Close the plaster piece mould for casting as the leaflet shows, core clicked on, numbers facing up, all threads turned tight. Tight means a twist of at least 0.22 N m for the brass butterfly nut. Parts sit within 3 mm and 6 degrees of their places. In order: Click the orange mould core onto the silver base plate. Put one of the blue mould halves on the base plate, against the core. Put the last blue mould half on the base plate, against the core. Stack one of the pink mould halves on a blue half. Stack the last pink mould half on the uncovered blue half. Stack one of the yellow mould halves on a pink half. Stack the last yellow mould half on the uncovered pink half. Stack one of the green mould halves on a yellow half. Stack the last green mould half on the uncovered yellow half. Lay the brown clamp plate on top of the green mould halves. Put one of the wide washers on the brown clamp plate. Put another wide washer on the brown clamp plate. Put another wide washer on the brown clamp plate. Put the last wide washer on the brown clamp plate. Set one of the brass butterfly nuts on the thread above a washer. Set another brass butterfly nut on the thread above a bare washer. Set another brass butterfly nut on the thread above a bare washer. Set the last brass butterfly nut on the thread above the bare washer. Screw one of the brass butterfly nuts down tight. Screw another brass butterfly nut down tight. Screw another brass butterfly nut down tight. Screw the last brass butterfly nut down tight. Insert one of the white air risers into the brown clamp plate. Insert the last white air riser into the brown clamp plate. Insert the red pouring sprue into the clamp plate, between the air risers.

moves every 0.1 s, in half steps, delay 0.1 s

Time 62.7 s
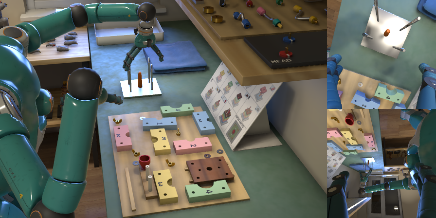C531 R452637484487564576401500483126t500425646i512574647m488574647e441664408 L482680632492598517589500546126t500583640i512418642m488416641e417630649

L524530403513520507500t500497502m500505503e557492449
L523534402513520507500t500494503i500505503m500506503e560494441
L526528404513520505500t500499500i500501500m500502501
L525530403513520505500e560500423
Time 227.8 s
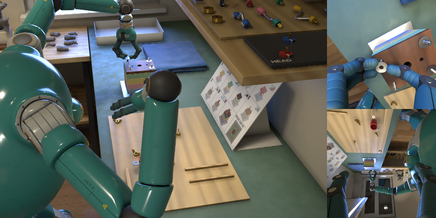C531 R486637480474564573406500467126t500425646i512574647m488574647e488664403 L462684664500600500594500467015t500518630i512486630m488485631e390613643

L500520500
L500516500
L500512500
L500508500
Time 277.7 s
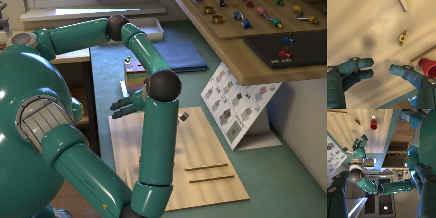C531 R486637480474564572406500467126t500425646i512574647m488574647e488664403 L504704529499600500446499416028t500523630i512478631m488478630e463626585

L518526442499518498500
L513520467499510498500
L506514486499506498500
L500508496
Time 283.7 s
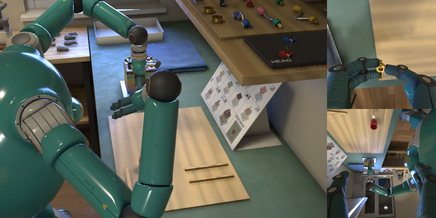C531 R486637480474564573406500467126t500425646i512574647m488574647e488664403 L476689604501600499509499400006t500513629i512490630m488491630e411611638

L466478602501474502500
L467478599501474502500
L467478599500474500500
L466480597500476500500
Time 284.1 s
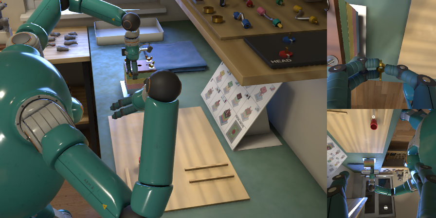C531 R486637480474564573406500467126t500425646i512574647m488574647e488664403 L469684627501600499529499404006t500513629i512490630m488491630e396611642

L470482588501478502500
L476484572503480501500
L484488548502488499500
L490494529500494500500
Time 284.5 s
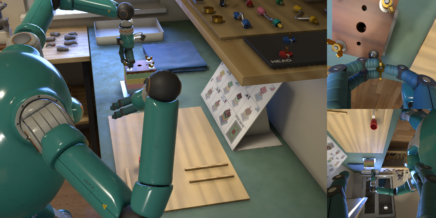C531 R486637480474564573406500467126t500425646i512574647m488574647e488664403 L463681642501600499542499409006t500513629i512490630m488491630e388611642

L495498513501496502500
Le501492497
L500500500502500499500
L500498500
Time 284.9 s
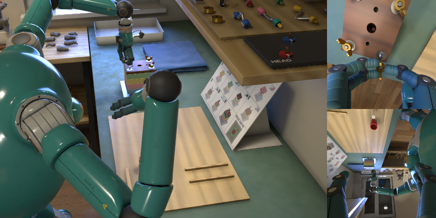C531 R486637480474564572406500467126t500425646i512574647m488574647e488664403 L463681644500600500544500410006t500513629i512490630m488491630e388610642

L500500500
L508506503
L513510505
L512514505
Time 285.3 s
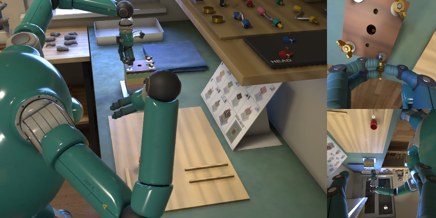C531 R486637480474564572406500467126t500425646i512574647m488574647e488664403 L464682645500600500544500410006t500513629i512490630m488491630e389611642

L509516504
L505516502
L500516500
L498516501
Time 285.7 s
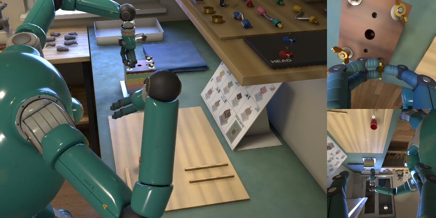C531 R486637480474564573406500467126t500425646i512574647m488574647e488664403 L465685645500600500544500410006t500513629i512490630m488491630e391612642

L500514500
hold
hold
hold
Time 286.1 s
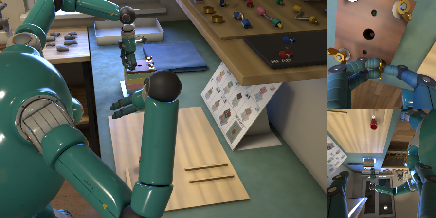C531 R486637480474564573406500467126t500425646i512574647m488574647e488664403 L465687645500600500544500410006t500513629i512490630m488491630e391612642

hold
Lm500503499
Lt500499500i500501500m500501500
Lt500501500i500499500m500499500
Lt500502500i500498500m500498500
Lt500503500i500496500m500497500
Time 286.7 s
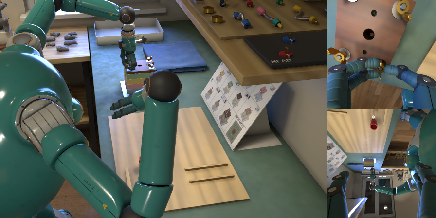C531 R486637480474564573406500467126t500425646i512574647m488574647e488664403 L465687645501600500544500410008t500515629i512489631m488490631e391612642

Lt500504500i500495500m500496500
Lm500496500
Lt500501500
Lm500497500
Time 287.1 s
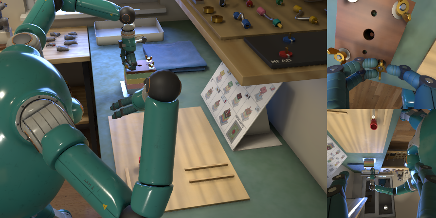C531 R486637480474564573406500467126t500425646i512574647m488574647e488664403 L465687645501600500544500410016t500518629i512484631m488485631e391612642

Li500499500
L500496500
L500474500
L500452500
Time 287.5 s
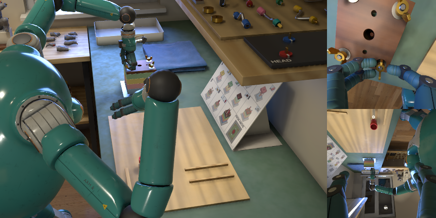C531 R486637480474564572406500467126t500425646i512574647m488574647e488664403 L465684645501600500544500410018t500518629i512483631m488483631e391612642

L500446500
L500450500
L500470500
hold
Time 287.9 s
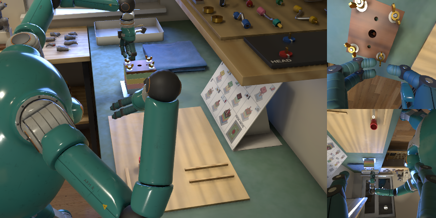C531 R486637480474564573406500467126t500425646i512574647m488574647e488664403 L465674645501600500544500410018t500518629i512483631m488483631e390610642

L500500500
hold
Lt500501500i500499500
Lt500507507i500493506m500493506
Lt500524516i500476515m500476515
Lt500542517i500456517m500456517
Lt500544510i500452509m500452509
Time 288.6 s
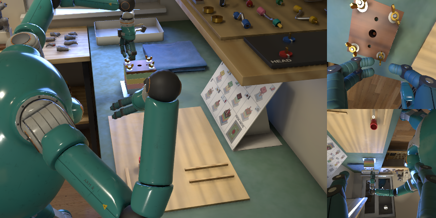C531 R486637480474564573406500467126t500425646i512574647m488574647e488664403 L465674645501600500544500410047t500532641i512469642m488469642e390610642

Lt500531502
Lt500519497i500484497m500483497
hold
Lm500498499
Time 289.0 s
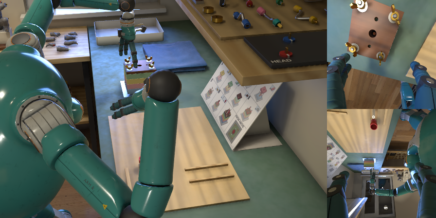C531 R486637480474564573406500467126t500425646i512574647m488574647e488664403 L465674645501600500544500410126t500573646i512428647m488427647e390610642

L500498500t500496500i500504500m500504500
L500496500t500488500i500513500m500512500
L500494500t500488500m500512500
L501492502500496500500t500490500i500511500m500511500
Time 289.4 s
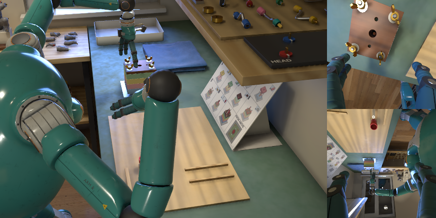C531 R486637480474564573406500467126t500425646i512574647m488574647e488664403 L465674645500600500544500410114t500567646i512436647m488435647e390609642

L504490503500494500500t500493500i500511500m500511500
L504490504500490500500t500495500i500512500m500511500
L505492506500484500500t500495499i500512500m500511500
L508492507501480502500t500494499i500512500m500511500
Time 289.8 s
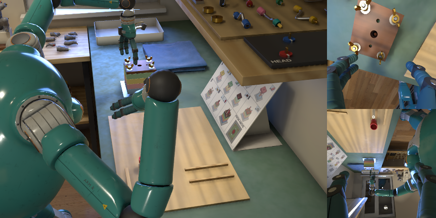C531 R486637480474564573406500467126t500425646i512574647m488574647e488664403 L466672646501600500549500413092t500558646i512449647m488448647e390609642

L509490509501476502500t500492500i500512500m500511500
L510490511501470502500t500491500i500512500m500511500e513490496
L511492513503466501500t500491500i500512500m500512500
L512496512503462501500t500491500i500512500m500512500
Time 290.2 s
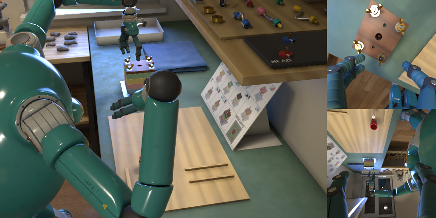C531 R486637480474564573406500467126t500425646i512574647m488574647e488664403 L468670648499600501566501425069t500548646i512463647m488461647e394608641

L513500513501458502500t500491500i500505500m500511500
L514502515501458502500t500490500i500505500m500506500
L514502515501458502500t500488500i500503500m500504500
L514500515501458502500t500492500i500501500m500501500
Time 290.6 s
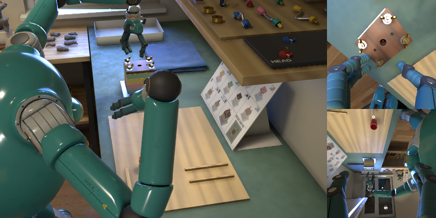C531 R486637480474564572406500467126t500425646i512574647m488574647e488664403 L471670651498600501586502449048t500537646i512472647m488472647e398608640

L514500515501458502500t500497499i500504499m500505499
L514502515502458504500t500497500i500501500m500501500
L514502515502458504500t500497499i500502499m500502499
L514500515501458502500t500494499i500503499m500503499
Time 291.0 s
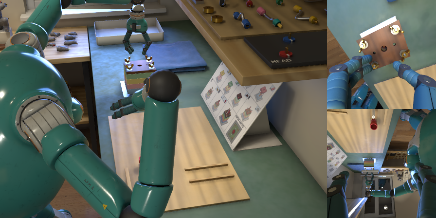C531 R486637480474564572406500467126t500425646i512574647m488574647e488664403 L474670655496600501598504480039t500530645i512474646m488475647e403609639

L514500515501458502500t500499500i500501500m500500499e523498493
L514502515501458502500t500497500i500502500m500502500e525496492
L514500515501460502500t500500501i500498501m500498501
L514502515501458502500m500498501
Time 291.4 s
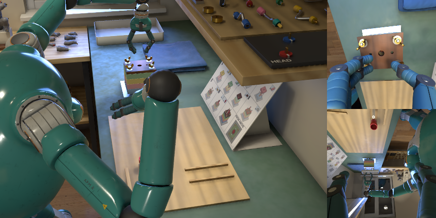C531 R486636480474564573406500467126t500425646i512574647m488574647e488664403 L477670658494600499599506512034t500527645i512476646m488476646e409608638

L514502515499458503500
L514500515499458503500
L514500515501458502500
L514500515501458502500
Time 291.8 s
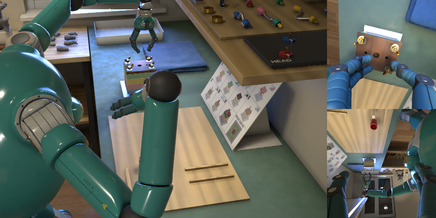C531 R486637480474564572406500467126t500425646i512574647m488574647e488664403 L480670662493600496588508547036t500527646i512474647m488474647e415610636

L512502516498460501500
L512504514498462501500
L512506512501466502500
L510508511501470502500
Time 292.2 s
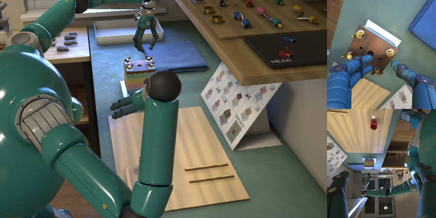C531 R486637480474564572406500467126t500425646i512574647m488574647e488664403 L483671664494600493573509568036t500527646i512474647m488474647e420612635

L507508510498476501500
L506506508498480501500
L507506505500484500500
L504508504500490500500
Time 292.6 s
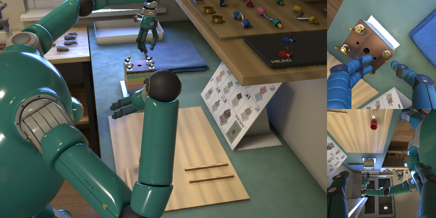C531 R486637480474564572406500467126t500425646i512574647m488574647e488664403 L485672666494599491558510581036t500527646i512474647m488474647e423614633

L501508502500494500500
L501506502
L501504502
hold
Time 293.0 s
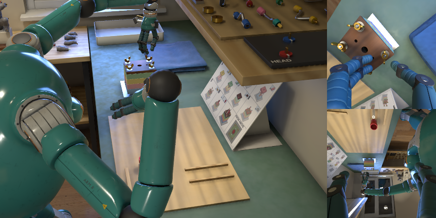C531 R486637480474564572406500467126t500425646i512574647m488574647e488664403 L485674667494599491556510582036t500527646i512474647m488474647e424615633

hold
hold
L498518496
L497534495500502500500
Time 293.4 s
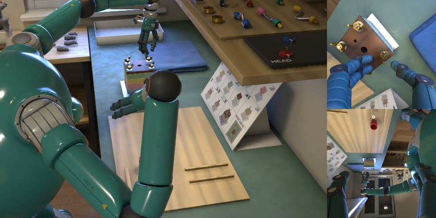C531 R486637480474564573406500467126t500425646i512574647m488574647e488664403 L485675666494599491556510582036t500527646i512474647m488474647e424616634

L496534497
L500526496
L506516477
L508508458e486484503
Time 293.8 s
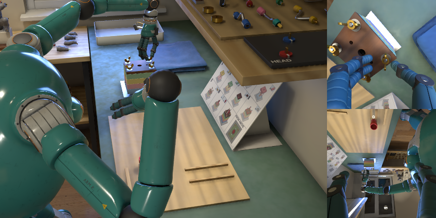C531 R486637480474564572406500467126t500425646i512574647m488574647e488664403 L485681664494599491557510582036t500527646i512474647m488474647e422617635

L488502457e465474511
L463500467
L452500493
L455500522t500496499
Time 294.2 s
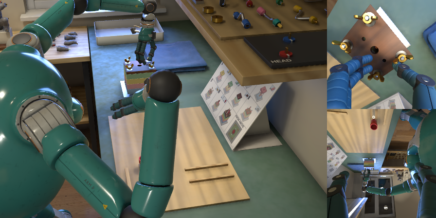C531 R486637480474564573406500467126t500425646i512574647m488574647e488664403 L480682658495600492557510582038t500530646i512474647m488474647e413613638

L476500546
L501502555t500498499
L531504540t500502500
L550504515t500504501
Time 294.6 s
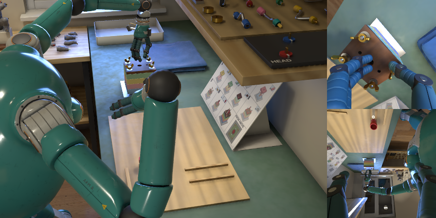C531 R486637480474564572406500467126t500425646i512574647m488574647e488664403 L479682667494599491557510582031t500523644i512474647m488474647e417616637

L547502483t500505501
L533500459t500505501
L505498451t500503501
L474498457
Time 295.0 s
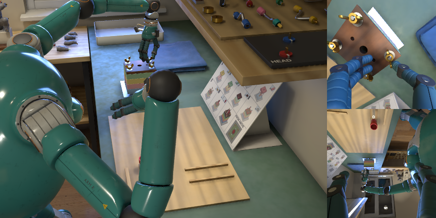C531 R487637480474564572406500467126t500425646i512574647m488574647e488664403 L485682660494599492557510582039t500531646i512474647m488474647e420616635

L454500483t500498500
L449502510t500496499
L463502538t500495499
L489502555t500496499
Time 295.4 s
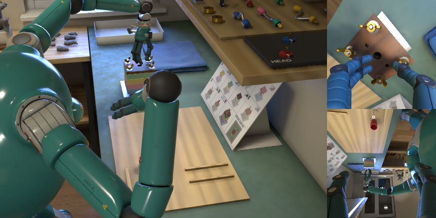C531 R486637480474564573406500467126t500425646i512574647m488574647e488664403 L477682660495600492557510581035t500526645i512474647m488474647e411613639

L520504548
L546504529
L552502497t500503501
L542500468t500504501
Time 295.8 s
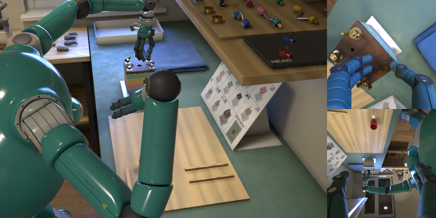C531 R487637480474564572406500467126t500425646i512574647m488574647e488664403 L483682666494599491556511582033t500525645i512474647m488474647e421618635

L514498451e496478500
L486500449t500501501
L461500470t500499500
L448500499t500497500
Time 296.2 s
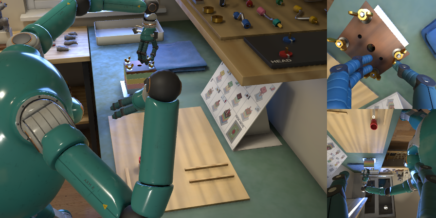C531 R487637480474564573406500467126t500425646i512574647m488574647e488664403 L482682657495600492557510582040t500531646i512474647m488474647e415613637

L459500529t500496499
L478502551t500495499
L508504552
L537504539
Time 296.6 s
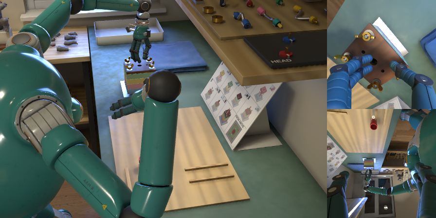C531 R486637480474564573406500467126t500425646i512574647m488574647e488664403 L477682665495599491557510582032t500523645i512474647m488474647e414615638

L551502508t500504501
L547502477
L525500456t500505501
L499500449
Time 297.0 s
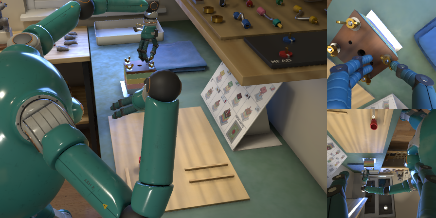C531 R487637480474564572406500467126t500425646i512574647m488574647e488664403 L486682662494599491556510582038t500529646i512474647m488474647e422616635

L469500464
L451500486t500497499
L453500517
L466502544t500495499
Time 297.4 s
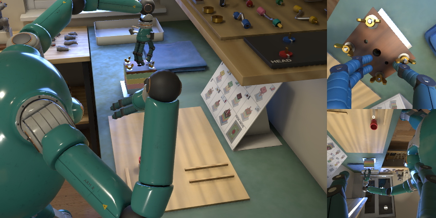C531 R487637480474564573406500467126t500425646i512574647m488574647e488664403 L478682659495600492557510581038t500529646i512474647m488474647e411613639

L497502553
L526504547
L542504517
L547502490t500498501i500504500m500504500
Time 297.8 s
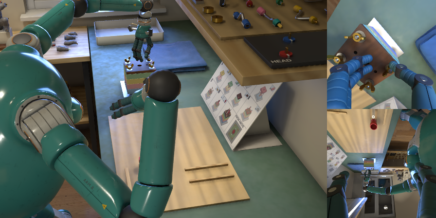C531 R486637480474564572406500467126t500425646i512574647m488574647e488664403 L481683667494599491556511582033t500524645i512474647m488474647e418617637

L531500487504502498500t500497501i500510500m500505500
L514502493504502496500t500501500i500505500m500505500
L505502497504500496500i500505500m500505500
L504502500505500497500t500502500i500504500m500505500
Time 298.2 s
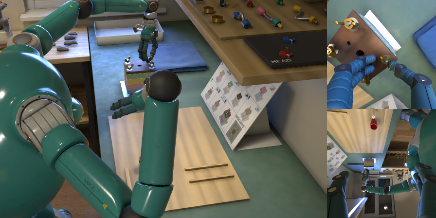C531 R486637480474564572406500467126t500425646i512574647m488574647e488664403 L485683665496600494557507582028t500525645i512481647m488480647e420617636

L504500503505500497500t500499500i500501500m500501500
L504500504506500495500t500495499i500502499m500502499
L503502505506500495500t500491498i500505498m500504498
L502502504505500497500t500497500i500502500m500503500e493490499
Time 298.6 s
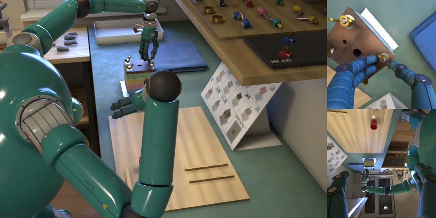C531 R486637480474564573406500467126t500425646i512574647m488574647e488664403 L486683666499600499557502582021t500521645i512484646m488483646e418616636

L501500502504500498500
Lt500500501i500499500m500499500
Lt500494499i500504499m500503499
Lt500491497i500506498m500506498
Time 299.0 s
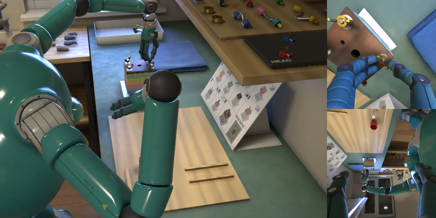C531 R486637480474564573406500467126t500425646i512574647m488574647e488664403 L486683666500600500557500582017t500520645i512486646m488485646e418615636

L500500500500508500500t500490496i500507498m500507498
L499500498500548500500t500493497
L496500497500588500500t500495499i500506499
L496500496499606498500t500497500i500505499
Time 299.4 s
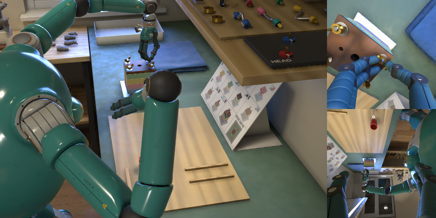C531 R486637480474564572406500467126t500425646i512574647m488574647e488664403 L486683666500600500582500558008t500515644i512488645m488491644e417615637

L494500496497610499500m500500501
L495500498498610501500t500498499i500504499m500499501
L496500500500610500500t500498499i500503499e492500502
L496500500500610500500t500499500i500503499m500498501
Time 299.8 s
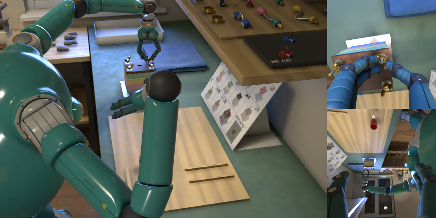C531 R486637480474564572406500467126t500425646i512574647m488574647e488664403 L484683666500600500598500479010t500516644i512488646m488491645e415616638

L496500500500612500500i500503499
L496500502500610500500t500500501i500503499m500498501
L497502504499608498500m500498501
L497502504497592499500i500504499
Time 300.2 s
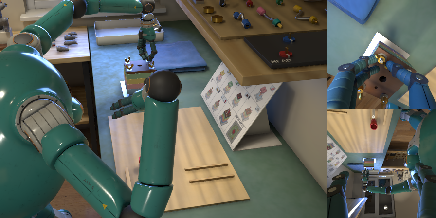C531 R486637480474564573406500467126t500425646i512574647m488574647e488664403 L484683667500600500550500414015t500518646i512485647m488489646e414618639

L499502503500572500500t500499499i500504499
L501502502500544500500m500499500e501494497
L500502500500522500500
L502502499500512500500m500499500
